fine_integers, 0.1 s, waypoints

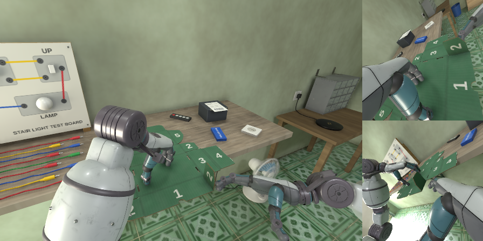R 663 -140 808, -17 94 -29, 99 16 -6, 119, tips 21 -45 130, 30 160 130, 6 160 132. L 877 30 843, 11 5 -99, -56 83 -2, 80, tips 20 -8 153, 30 -109 155, 6 -108 154. Base. Camera 454 161 1250, 79 -40 -46, -44 -90 2
66303,-13964,80762,-13141,-14697,-8957,11900,2140,-4473,13000,2974,15963,13043,566,16029,13151,87692,3004,84337,-8809,28911,287,8008,2026,-805,15297,3021,-10892,15491,592,-10813,15446,0,0,0

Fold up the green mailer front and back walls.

66291,-8997,81966,-13057,-14397,-9055,11900,2179,-4457,13036,2969,15960,13049,561,16015,13160,87800,3034,82698,-8792,28959,361,8250,2926,-305,15297,3121,-10392,15491,597,-10833,15449,-66,40,2
